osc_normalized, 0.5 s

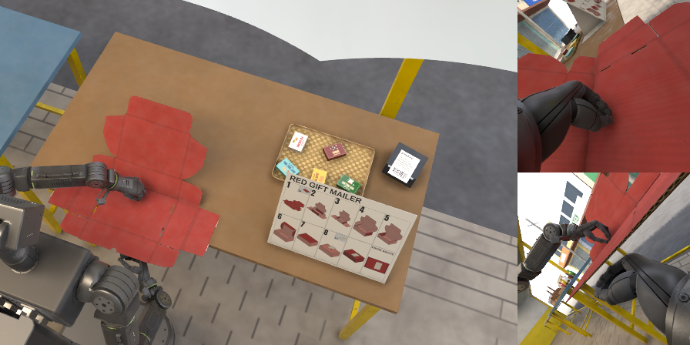R 252 -45 775, -1 99 14, 100 1 0, 2, tips 13 32 104, 18 47 105, 4 46 105, -11 47 102, -23 49 92. L 458 -4 815, 1 0 -100, -43 90 0, 0, tips 13 -34 104, 18 -45 105, 4 -46 105, -10 -47 102, -23 -49 91. Base. Camera -138 -606 2533, 44 12 -89, 34 -94 4

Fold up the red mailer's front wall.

[0.010, 0.277, 0.189, -0.063, -0.008, 0.002, 0.95, 0.000, 0.000, 0.000, 0.000, 0.000, 0.000, 0.000, 0.000, 0.000, 0.000, 0.000, 0.000, 0.000, 0.000, 0.000, 0.001, 0.002, 0.000, 0.000, 0.000, 0.000, 0.59, 0.003, 0.018, 0.004, -0.001, -0.007, -0.002, -0.006, -0.006, -0.002, 0.000, 0.000, 0.000, 0.000, 0.000, 0.000, 0.000, 0.000, 0.000]
